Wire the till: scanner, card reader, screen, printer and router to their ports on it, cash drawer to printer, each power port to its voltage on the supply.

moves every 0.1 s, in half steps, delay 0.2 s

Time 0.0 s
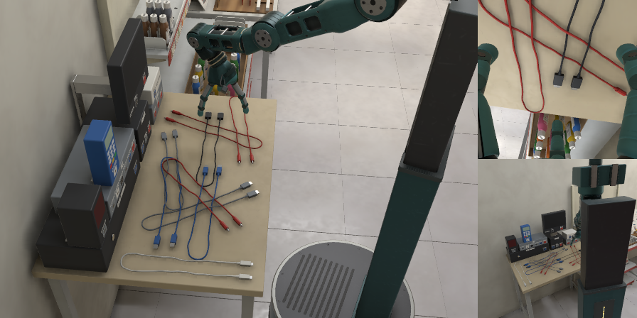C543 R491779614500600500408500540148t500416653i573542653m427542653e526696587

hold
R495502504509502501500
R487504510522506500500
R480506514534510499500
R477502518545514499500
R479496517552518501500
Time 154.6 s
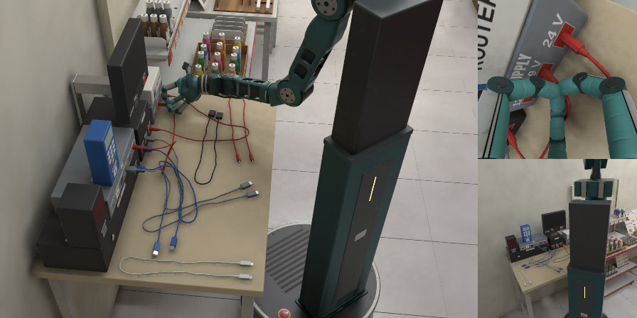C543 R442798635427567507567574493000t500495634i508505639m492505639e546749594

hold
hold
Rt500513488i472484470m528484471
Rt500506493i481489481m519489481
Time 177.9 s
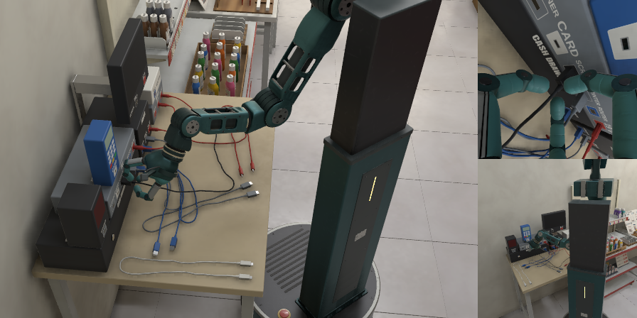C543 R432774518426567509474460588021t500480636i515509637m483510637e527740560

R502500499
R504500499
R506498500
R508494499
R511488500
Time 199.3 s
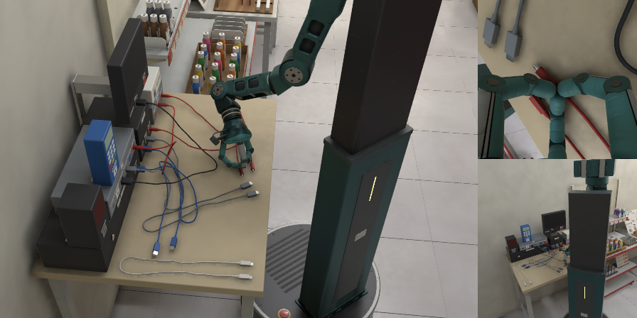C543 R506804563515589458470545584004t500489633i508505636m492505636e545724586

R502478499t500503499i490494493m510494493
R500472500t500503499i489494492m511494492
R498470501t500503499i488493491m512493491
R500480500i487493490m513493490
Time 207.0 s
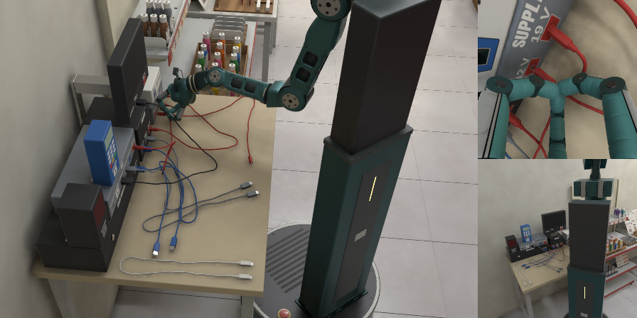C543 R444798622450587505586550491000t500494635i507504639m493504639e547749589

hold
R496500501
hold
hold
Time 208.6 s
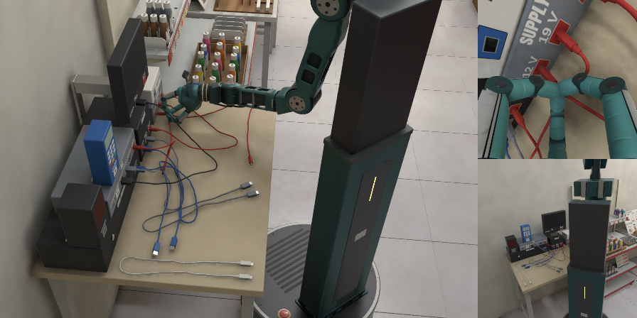C543 R443797622426567506567574494000t500494635i507504639m493504639e552751587

R479496502
R477494501
R478494500
R477492501
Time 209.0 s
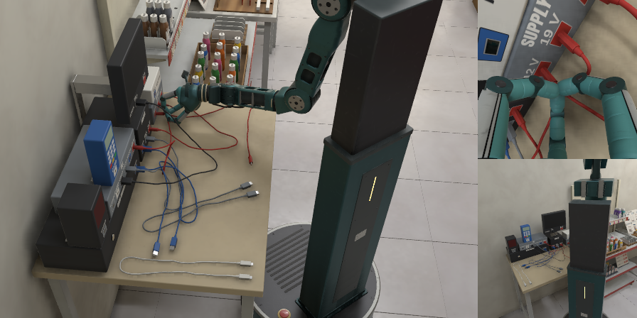C543 R442798622426567506567574493000t500494635i507504639m493504638e551750588

R475492503
R473492502
hold
R475494503
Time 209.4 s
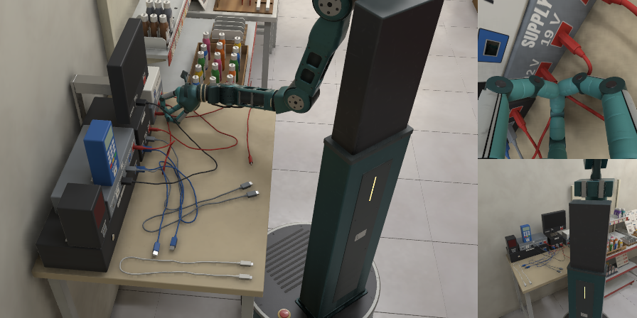C543 R442798622426567506567574493000t500494635i507504639m493504638e550750588

R484496502
R492498501
R498498501
R502500499
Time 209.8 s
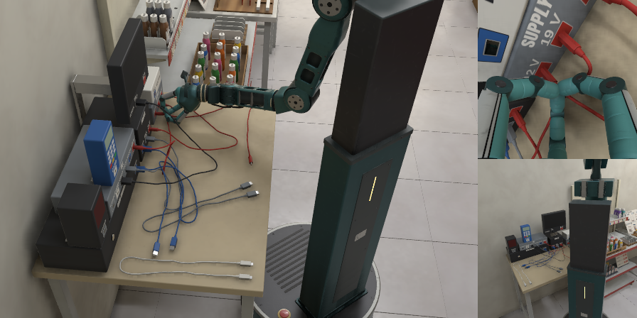C543 R442798622426567507567574494000t500494635i507504639m493504638e550750588

hold
R500498500
hold
hold
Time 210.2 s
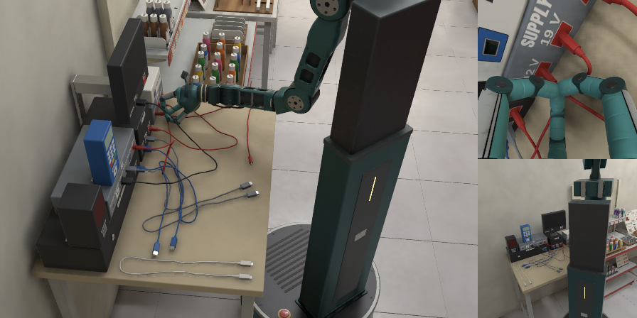C543 R442798622426567506566575494000t500494635i507504639m493504639e551750588

hold
Rt500509491i480488479m520488479
R502500499t500497498i495497492m505497492
Rt500489502i507504497m493504497
Rt500489502i509505498m491505498
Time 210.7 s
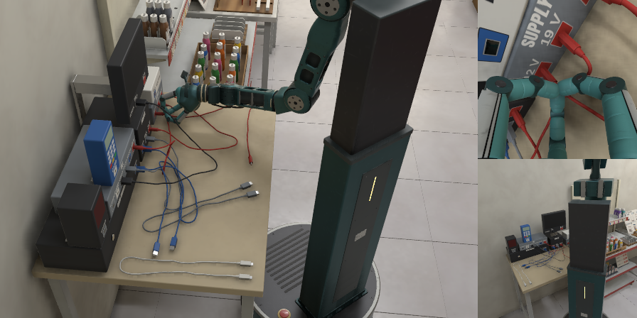C543 R442798622426567506566574494000t500494635i507504639m493504639e551750588

Ri510506499m490506499
Ri509505501m492505501
Rm494503501
Ri504502501
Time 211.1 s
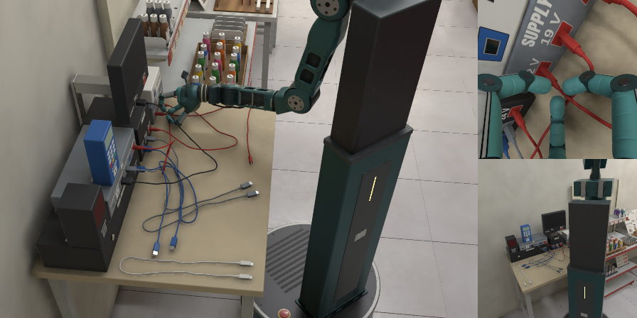C543 R442798622426567506566575494018t500482636i515509635m485509635e551750588

R500500500m498501501
Ri501501501
R504498500i500500501m500500501
R506498500i499500501m501500501
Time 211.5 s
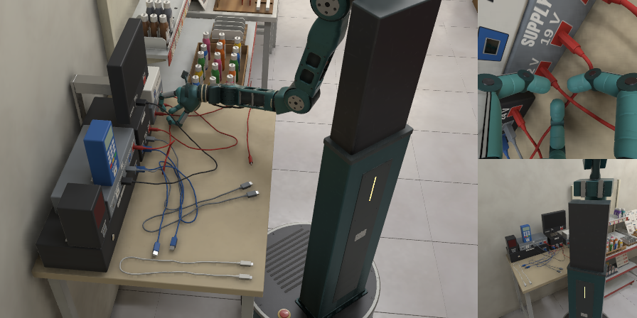C543 R442798622426567506566575494025t500482637i519511636m481511636e551750588

R506494500i499499501m502499501
R511490500i498499500m502499500
R519478499i498499500m502499500
R530466501t500501500i497498500m503498500
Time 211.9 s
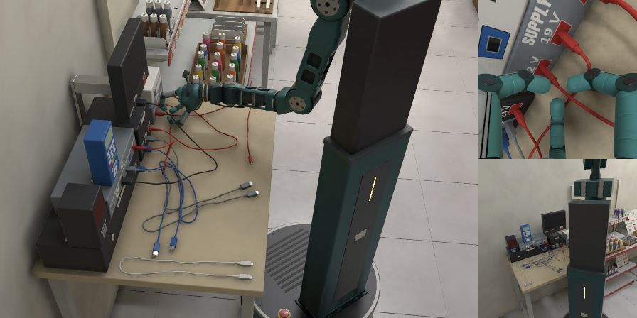C543 R443797622426567506566575494023t500482637i518511637m482510637e552751587

R545460506504496500500t500502499i497498498m503498498
R561458512509492501500t500507496i491495494m509495494
R575460520513488499500t500502499i497498498m503498498
R583460525516486498500t500498501i501501502m499501502
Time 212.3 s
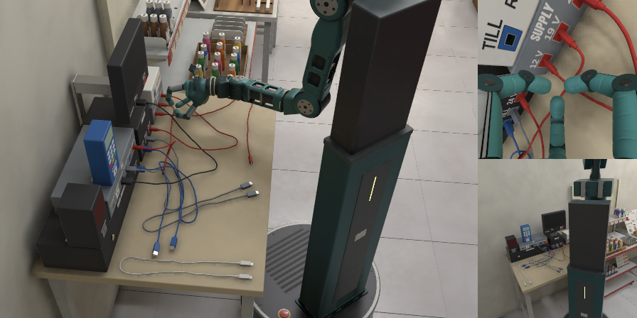C543 R451790622426567506567575497017t500483636i515509636m485508636e559751584

R591460528522484496500m496502503
R596462530525484492500
R597464532528484489500
R592466532527484487500
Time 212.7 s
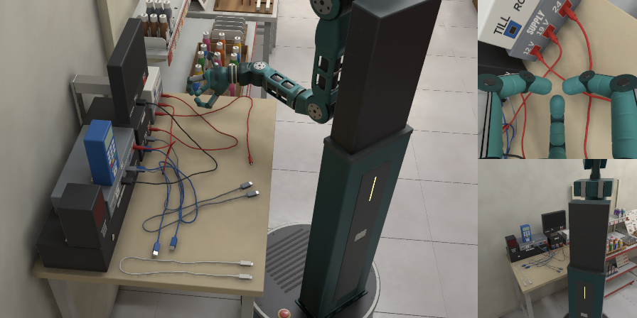C543 R469782627427567508568572513016t500483636i514508636m486508636e567752578

R587470530527486487500
R578474527525488488500
R565478521522490489500
R550482517517492489500
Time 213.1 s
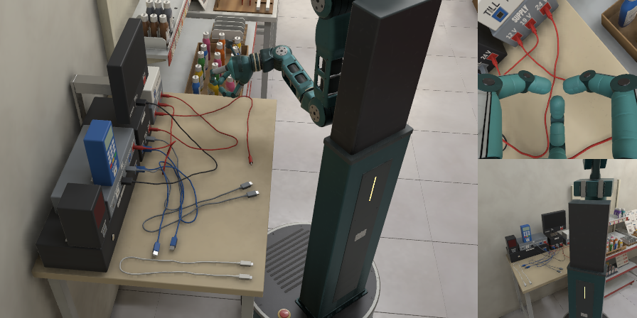C543 R488775633432572514571562533017t500483636i514508637m486508636e569751572

R527490509510496494500
hold
hold
R498500501
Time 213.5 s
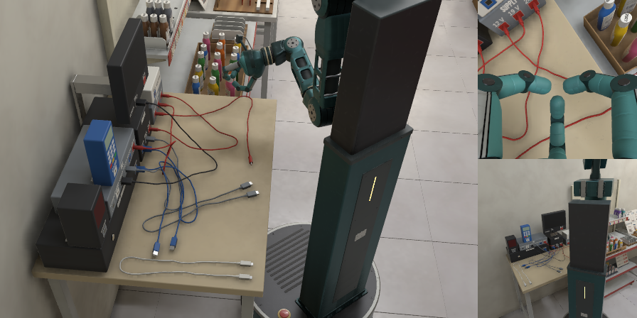C543 R497772636435574519573554542017t500483636i514508637m486508636e568751571

hold
hold
B499500502
B498500508
B495500516
